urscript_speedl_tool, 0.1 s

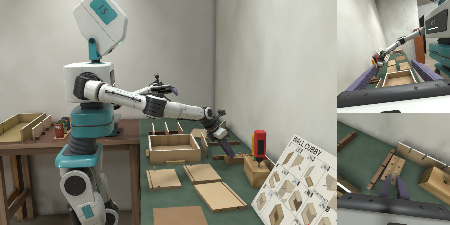R 291 524 1573, 52 82 24, 42 0 -91, 18. L -30 277 1909, 16 7 -98, -98 8 -16, 128. Base. Camera 577, 0 20 98, 100 2 0

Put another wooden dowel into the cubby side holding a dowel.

speedl(in_tool([-0.006, 0.000, 0.005, 0.00, 0.00, 0.00]), a=5) # right
rq_move(255) # right
speedl(in_tool([0.000, 0.000, 0.000, 0.00, 0.00, 0.00]), a=5) # left
rq_move(0) # left
set_base([0.000, 0.000, 0.00])
